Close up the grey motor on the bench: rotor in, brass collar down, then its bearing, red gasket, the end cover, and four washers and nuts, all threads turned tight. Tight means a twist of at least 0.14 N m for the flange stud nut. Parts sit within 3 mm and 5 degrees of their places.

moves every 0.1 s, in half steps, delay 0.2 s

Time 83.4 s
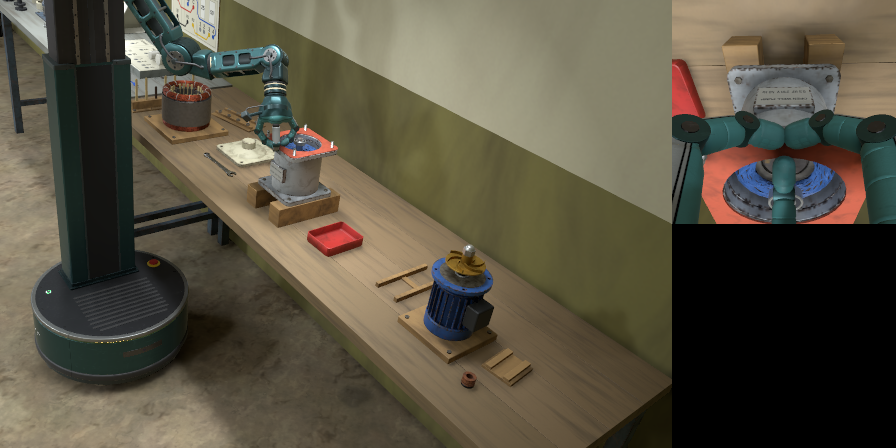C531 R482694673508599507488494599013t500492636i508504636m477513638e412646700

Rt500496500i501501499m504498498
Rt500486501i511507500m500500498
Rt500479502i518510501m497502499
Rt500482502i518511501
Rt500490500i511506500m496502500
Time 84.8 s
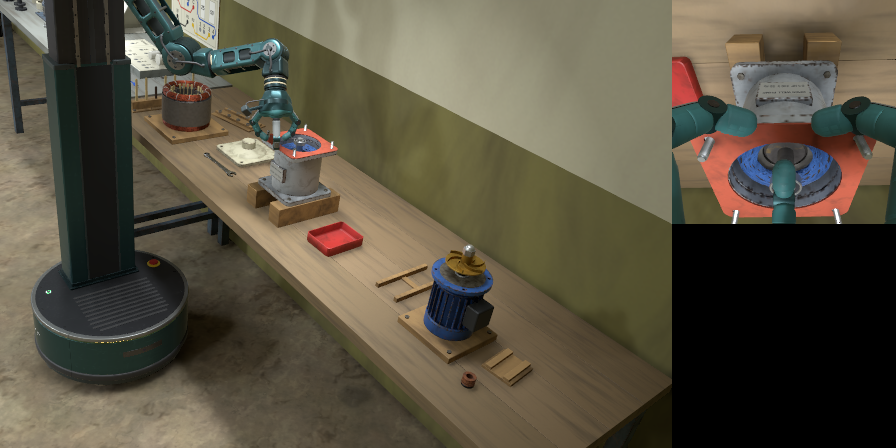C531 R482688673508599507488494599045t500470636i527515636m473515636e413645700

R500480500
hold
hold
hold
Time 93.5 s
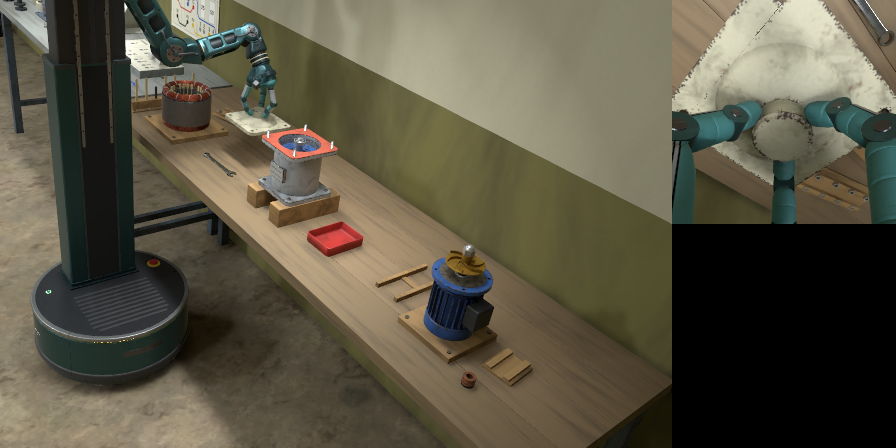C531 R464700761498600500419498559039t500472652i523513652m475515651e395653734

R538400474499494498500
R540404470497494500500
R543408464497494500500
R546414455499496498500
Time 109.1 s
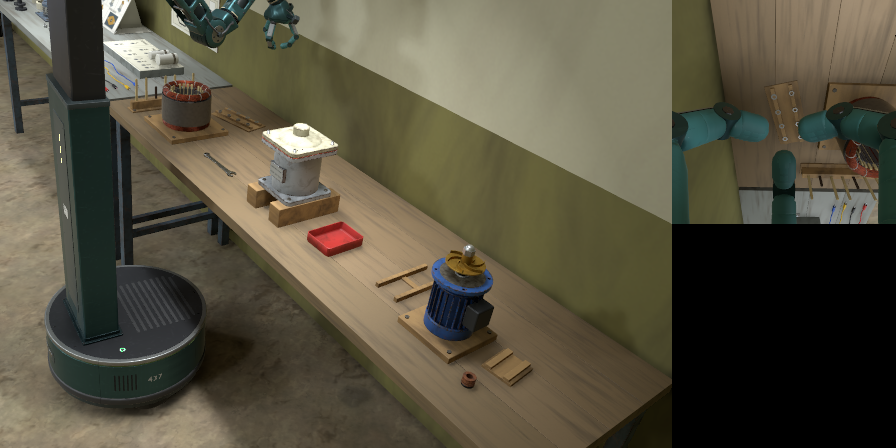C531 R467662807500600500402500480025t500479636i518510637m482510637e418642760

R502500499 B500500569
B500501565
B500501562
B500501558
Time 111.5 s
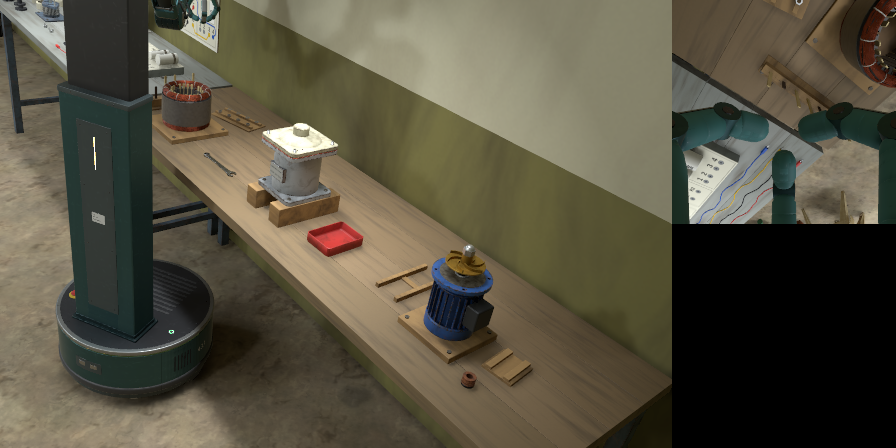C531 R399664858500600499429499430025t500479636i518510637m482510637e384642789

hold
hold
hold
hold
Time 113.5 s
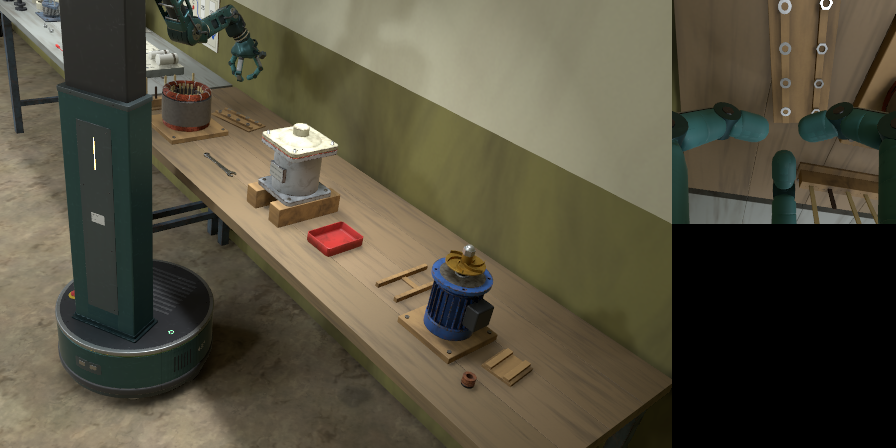C531 R442710844500600500406500465025t500479636i518510637m482510637e400649777

R503504498
hold
R500500500
hold
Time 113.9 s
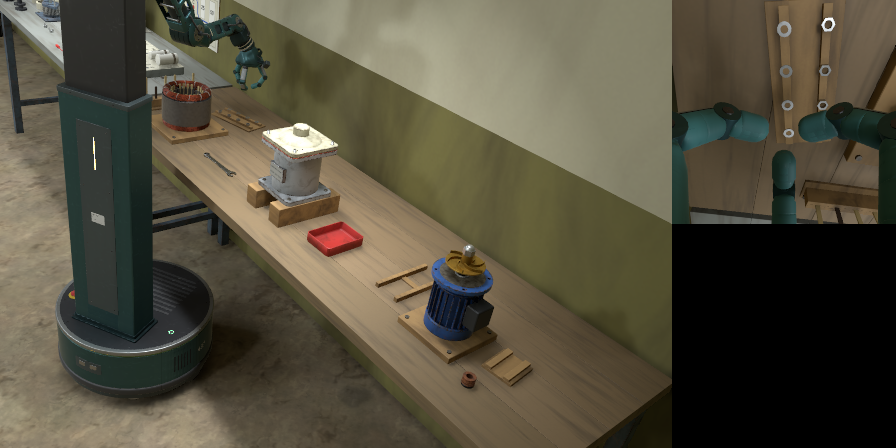C531 R445714841500600500405500468025t500479636i518510637m482510637e401649776

R500510500e500510500
R500524500e500526500
R500540500e500538500
R500550500e500542500
R500552500e500542500
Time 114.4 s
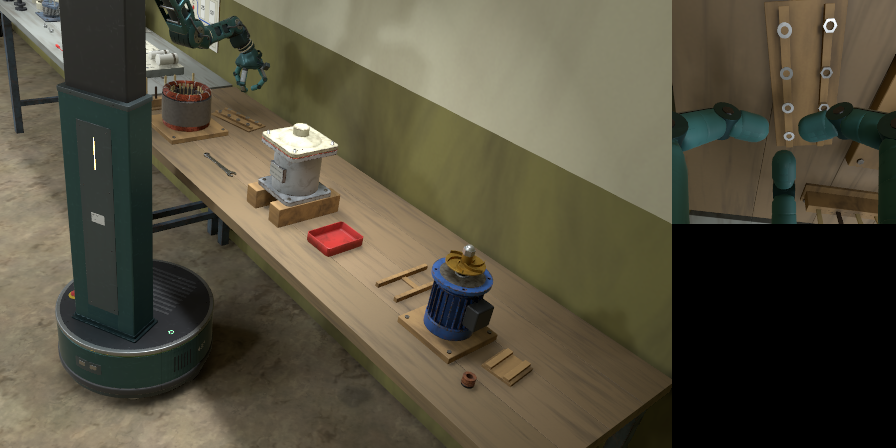C531 R445717841500600500405500468025t500479636i518510637m482510637e401651776

R500544500e500542500
R501538502e500542500
R500528500e499544498
R500514500e499528498
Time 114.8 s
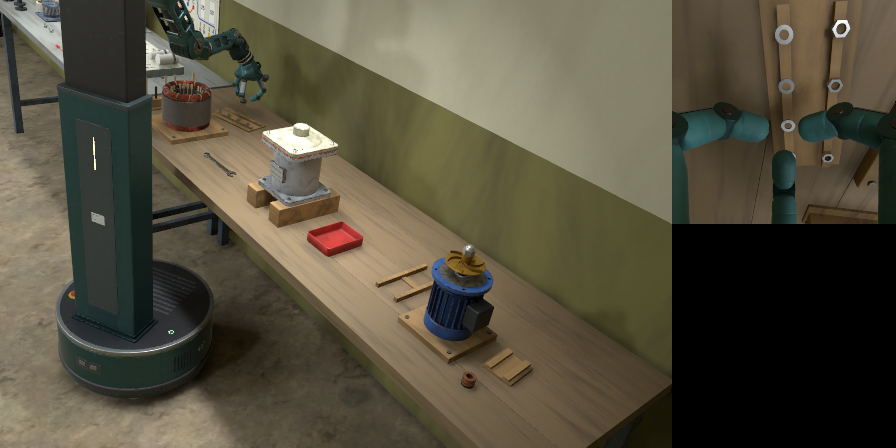C531 R445728841500600500405500468025t500479636i518510637m482510637e401660776

hold
hold
hold
R500500500
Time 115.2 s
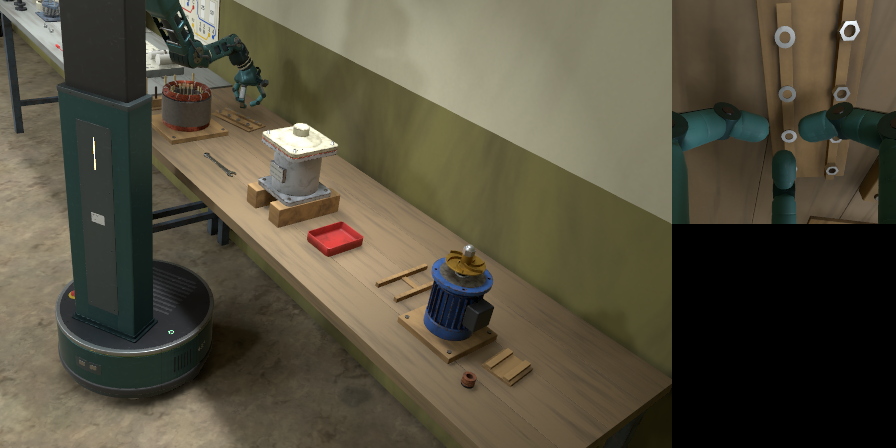C531 R445732841500600500405500468025t500479636i518510637m482510637e401666776

hold
R502510496
R505524491501496502500
R509538485501494502500
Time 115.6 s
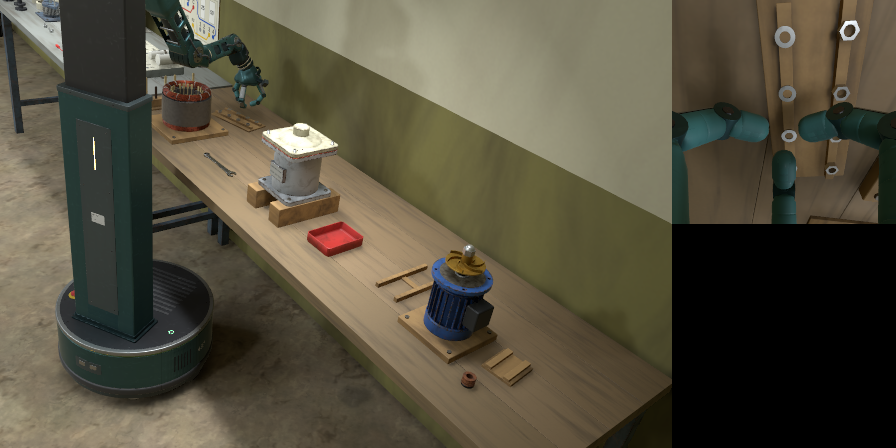C531 R445732841500600500405500468025t500479636i518510637m482510637e401666776

R511546484500494500500
R507542490500496500500
R504528495
R502512499
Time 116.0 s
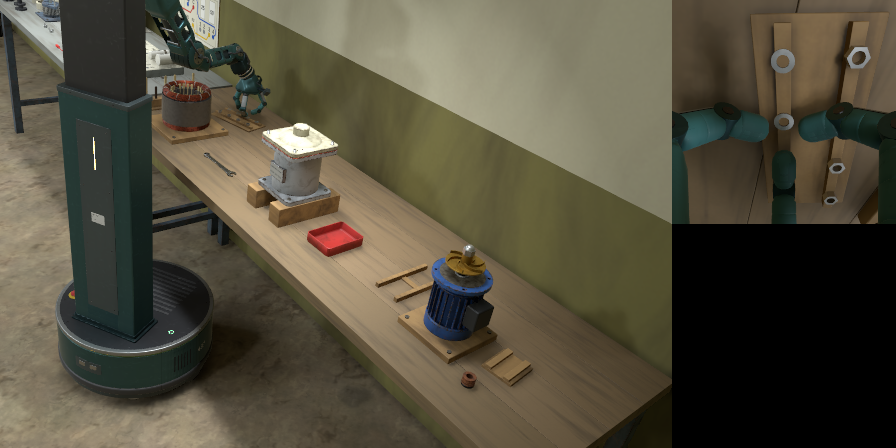C531 R447740838499600500407499464025t500479636i518510637m482510637e402667775

R500504500
Rm499501500
hold
Rm499501501
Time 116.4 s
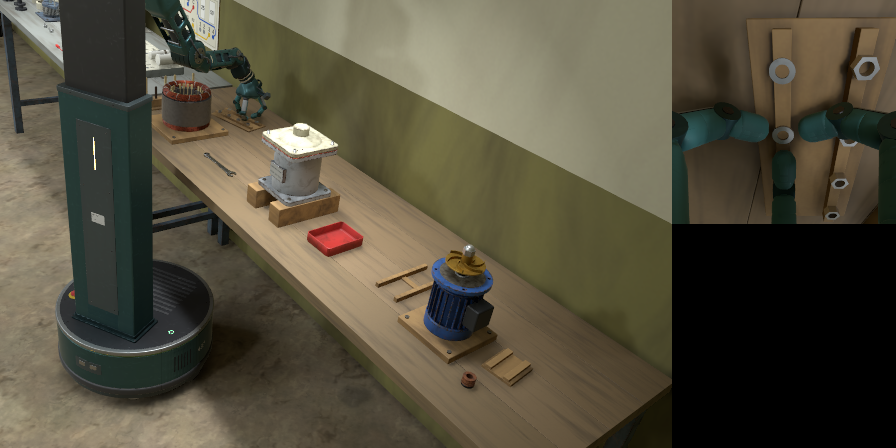C531 R447742838499600501407500464025t500479636i518510637m482510636e402666775

R500500500
R500498500
Rm499501501
Rm499501501
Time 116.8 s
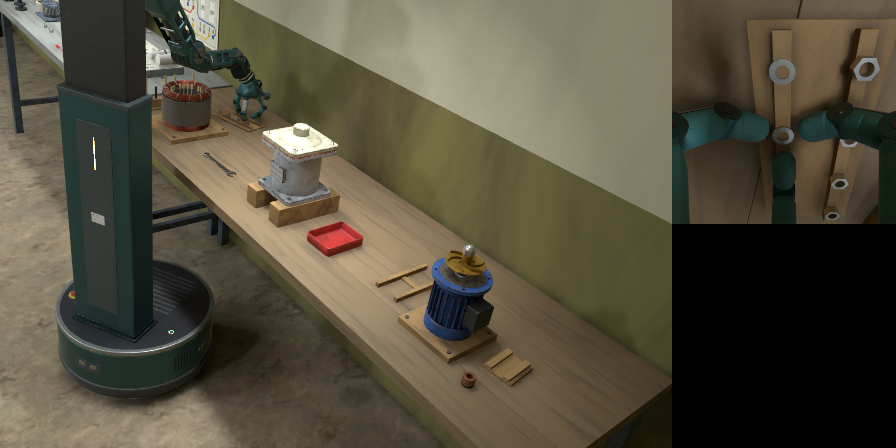C531 R447742838499600500407500464026t500479636i518510637m482510636e402666775

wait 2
Rt500505500i496497500m504498500
hold
Rt500505500i495497500m504497500
Rt500504500i495497500m504498500
Rt500504500i495497500m504498500
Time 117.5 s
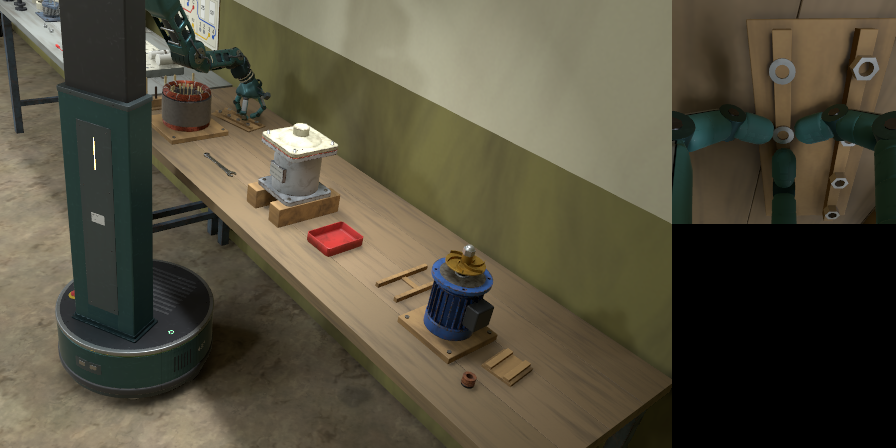C531 R447742838499600500407500464020t500482636i515509637m484509636e402666775

Rt500504500i495497500m504498500
Rt500504500i500500499m504498500
Rt500500499i498499498m501499499
Rt500502498i495497496m504498497
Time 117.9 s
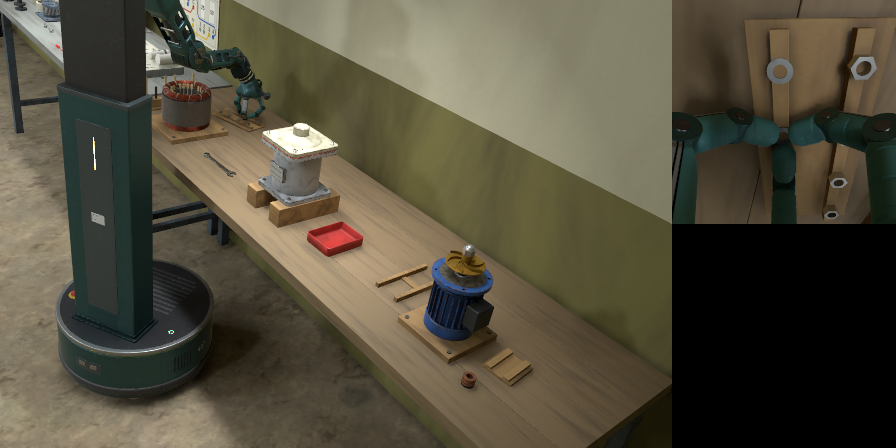C531 R447742838500600500407500464010t500487637i511506637m488507637e402666775

Rt500503497i493496495m505497495
Rt500503498i494497497m504498497
Rt500502498i495497497
hold
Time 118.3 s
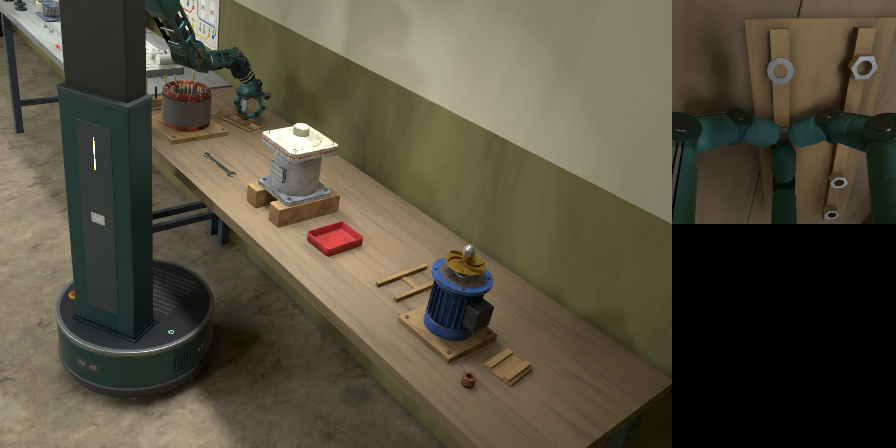C531 R447742838499600500407500464010t500487636i511506637m488507636e402666775

hold
R500494500
R500486500
R500476500i497498498
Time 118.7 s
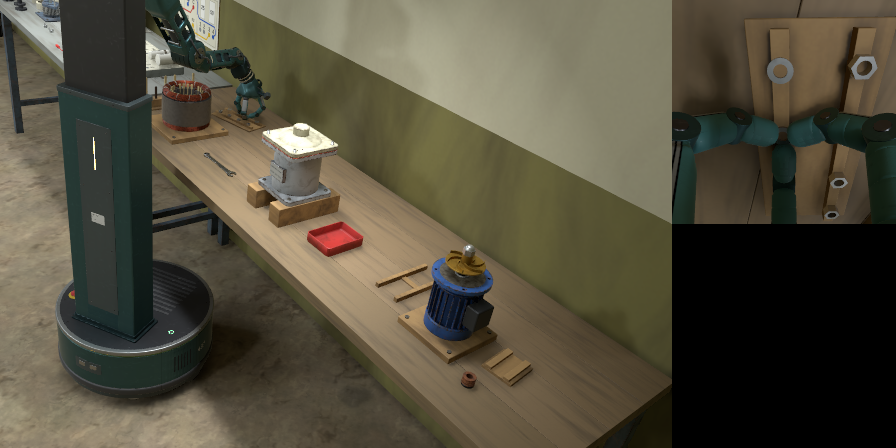C531 R447742838500600500407500464010t500486636i510506637m488507636e402666775

R500468500
R499468498
R499472498
R500484500
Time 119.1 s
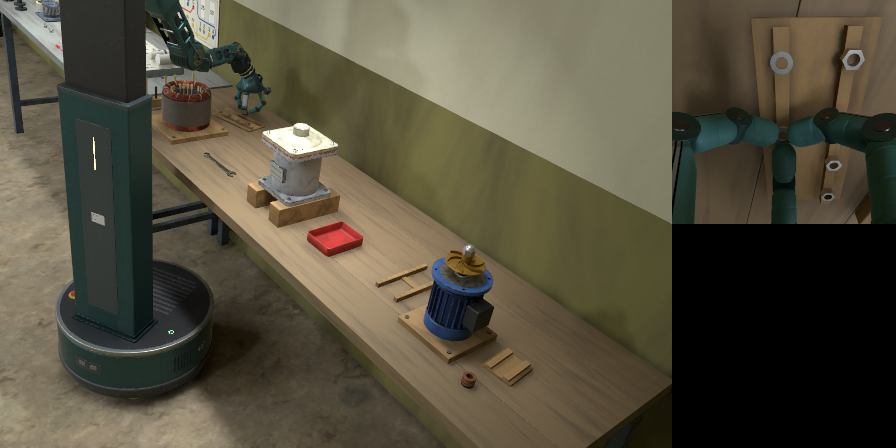C531 R447736838500600501407500464010t500486636i510506637m488507636e402667774

hold
hold
R506488498500502500500
R514476489500504500500
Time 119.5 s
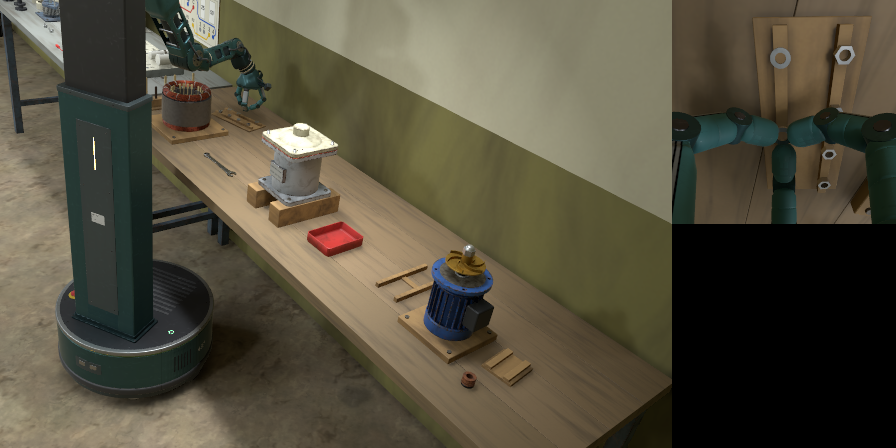C531 R447734838500600500407500464010t500486636i510506637m488507636e401668773

R526462472500510500500
R539452455498516501500
R548450438498520501500
R552452427498522501500t500503498i497497498m504497497
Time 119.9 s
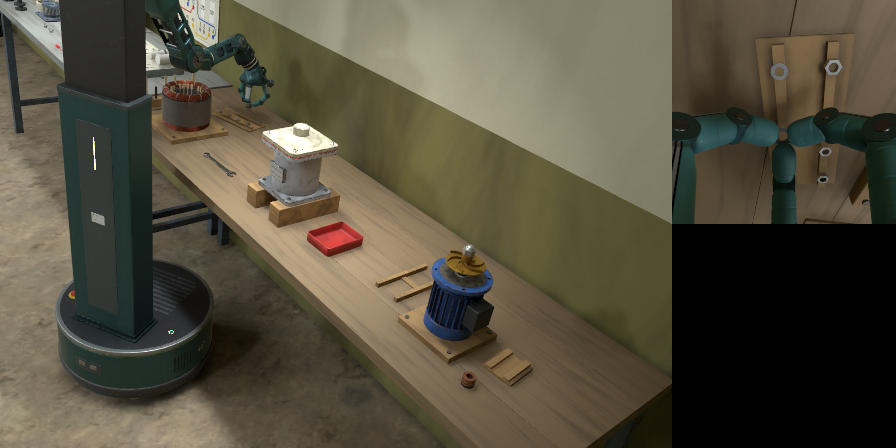C531 R451727834500600501405500469010t500486636i510506637m488507636e402669771

R553454421497524500500t500504498i496497498m504497497
R552458420497526500500t500504497i496497497m505496496
R551460418498526501500i496497497m505496496
R552460417498526501500i496497497m505496496
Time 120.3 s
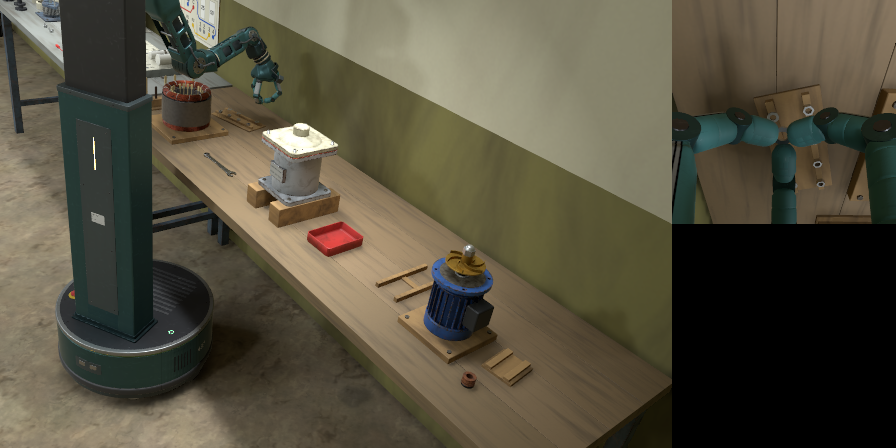C531 R461718820499600500401499483010t500486636i510506637m488507636e405671765

R551462415498528501500i496497497m505496496
R549462417498528501500
R548462415498528501500
R547462413497528500500t500503498i498498498m503497497
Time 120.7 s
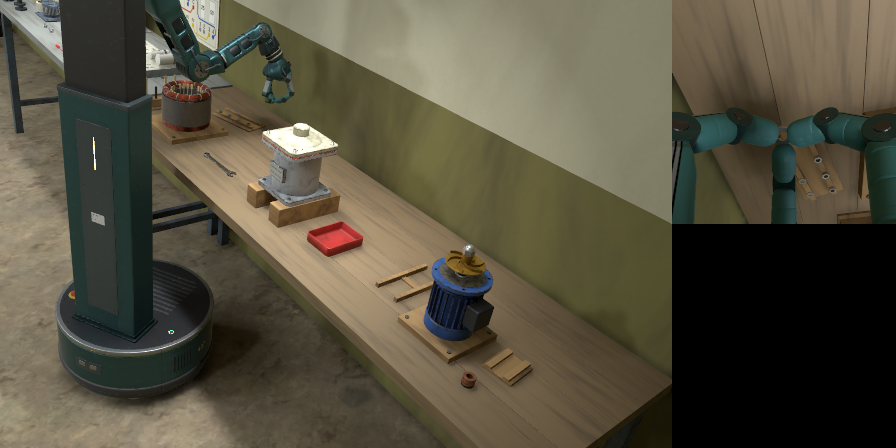C531 R474709800498600500400498506010t500486636i510506637m488507636e410671760

R545462415497528500500i498498498m503497497
R544460413498528501500i498497498m503497497
R543462411498526501500i498497499m503497498
R543462411499526498500i498497499m503497498
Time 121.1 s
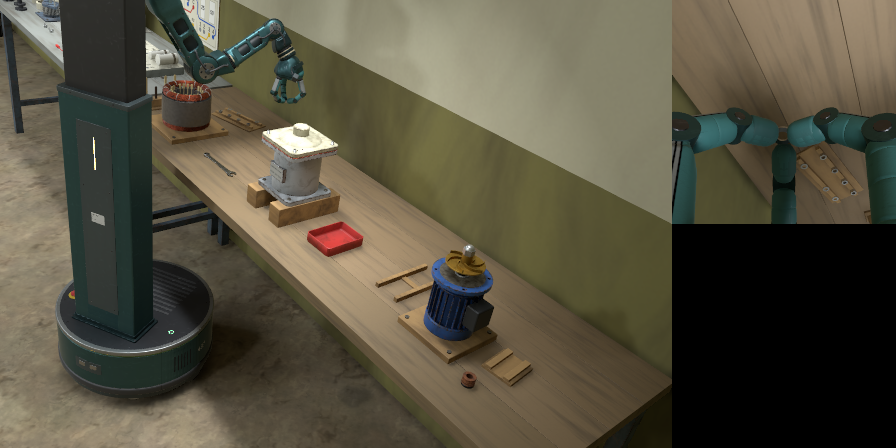C531 R484700781498600500404498527010t500486636i510506637m488507636e416670755

R540462411499528498500i498497499m503497498
R536464409499528498500i498497498m503497497
R534464406499526498500
R531464406499526498500
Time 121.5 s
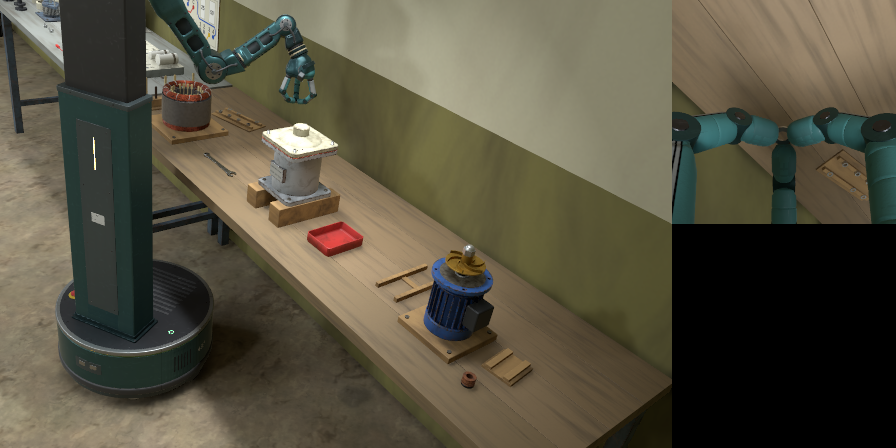C531 R493692762498600500411498546010t500486636i510506637m488507636e424667750

R528466405499526498500
R525468405499526498500i498497498m503497497
R521472403500526500500i498497498m503497497
R517474401500526500500i498497498m503497497
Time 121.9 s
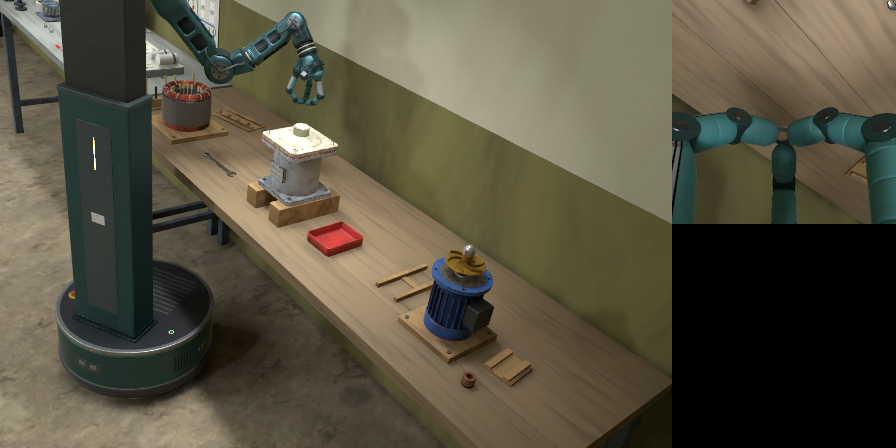C531 R500684741499600500422499563010t500486636i510506637m488507636e432664743

R512480397497526500500i498497498m503497497
R506488397497526500500i498497499m503497498
R500498404499524498500i498497499m503497498
R494510416499520498500i498497499m503497498
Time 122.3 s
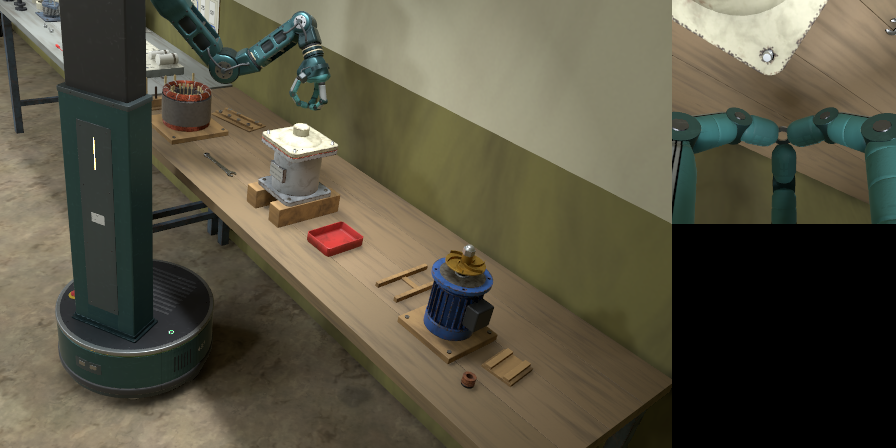C531 R503679719499600500436499577010t500486636i510506637m488507636e438659734

R493514442499514498500i498497498m503497497
R494514466499508498500i498497498m503497498
R496508485500504500500i498497498m503497498
Ri498497498m503497498
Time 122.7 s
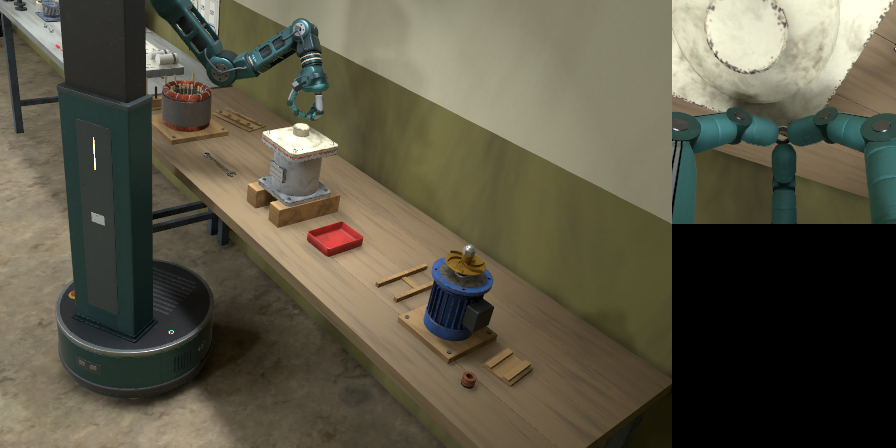C531 R502681703500600500447500585010t500486636i510506637m488507636e438659726

Ri498497498m503497497
Ri498497498m503497497
R500502503i498497498m503497497
R499506511t500504497i498497498m503497497
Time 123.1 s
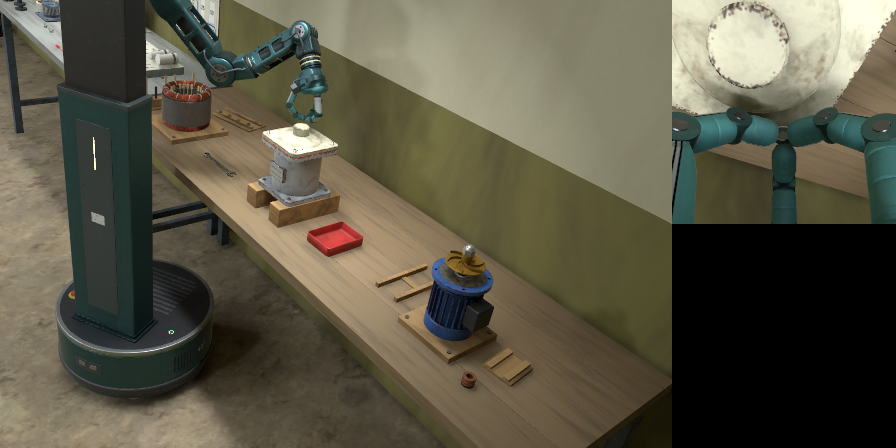C531 R502682702500600501448499585010t500486636i510506637m488507636e437659725

R497512520499500498500i498497498m503497498
R497514525i498497498m502497498
R498518527i498497498m502497498
R498518524i498497498m502497498
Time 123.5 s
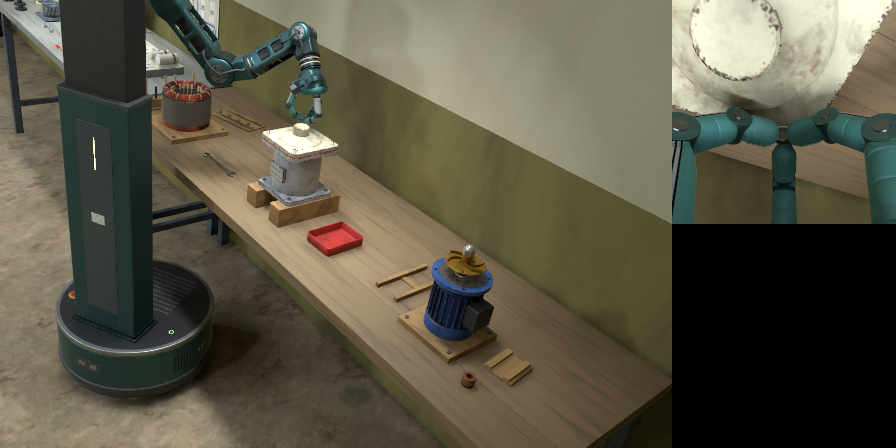C531 R502684705500600500448500585010t500486636i510506637m488507636e437660726

R499516516i498497498m502497498
R499514506i498497498m503496498
R500512503i498497498m503496498
Ri498497497m503496497
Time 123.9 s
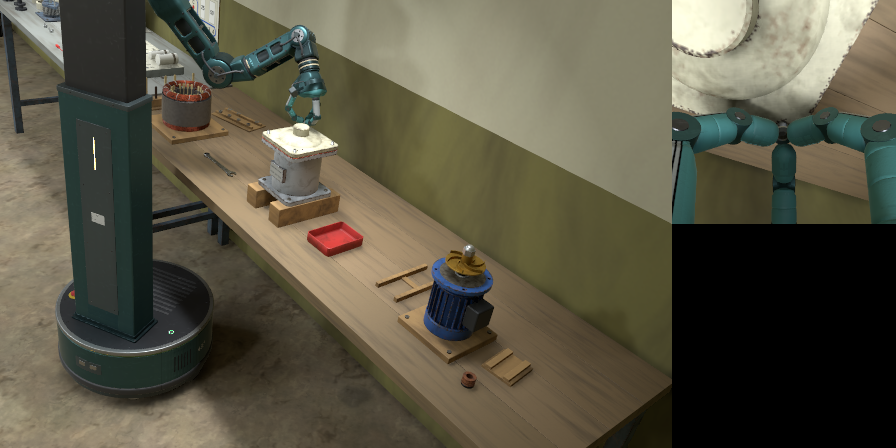C531 R501687709500600500448500586010t500486636i510506637m488507636e435662728

Ri498497497m503496497
Ri498497498m503496497
Ri498497499m502497498
Ri498497499m502497498
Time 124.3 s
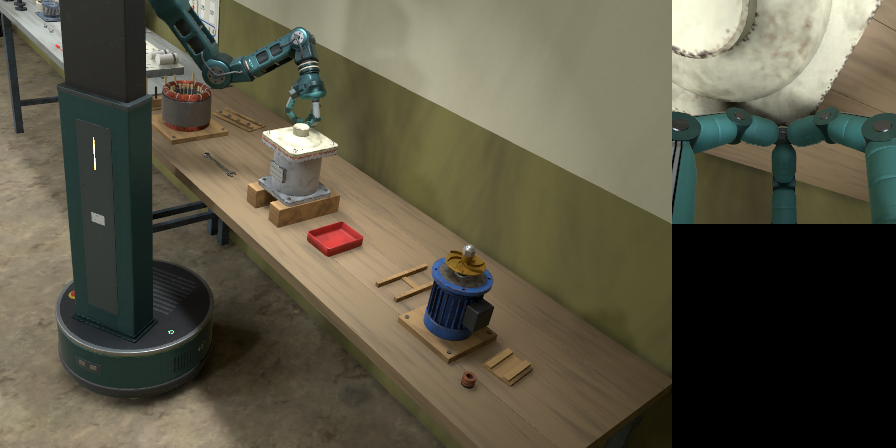C531 R501689709500600500448500585010t500486636i510506637m488507636e434662729

Ri498497498m502497497
R497500500i498497498m502497497
Ri498497498m502497497
Ri498497498m503496497
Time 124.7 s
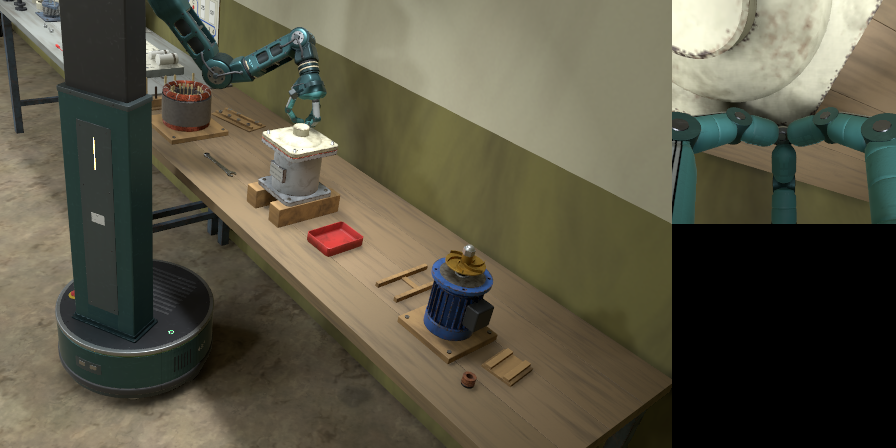C531 R501689709500600500448500585010t500486636i510506637m488507636e434662729

Ri497497498m503496498
Ri497496497m504496497
Ri497496497m504495497
Ri497496497m504495497
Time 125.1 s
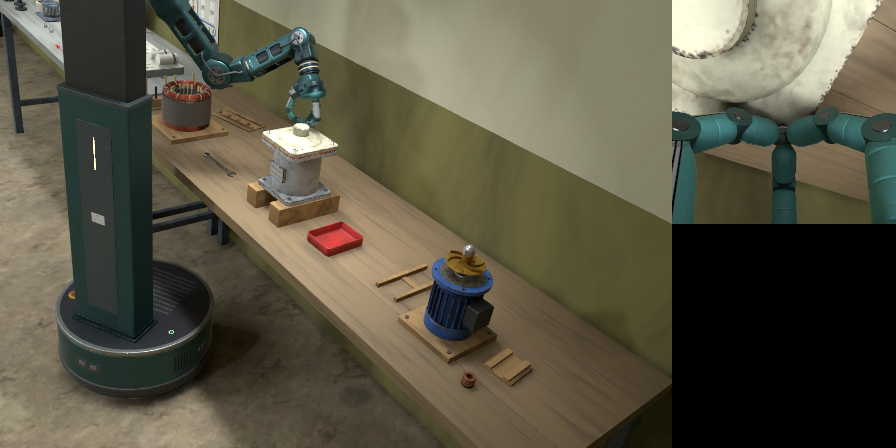C531 R501689709500600500448500585010t500486636i510506637m488507636e434662729

R497504500i497496497m504495497
R497506500i497496498m504495497
R498508501i497496497m504495496
Ri497496498m504495497
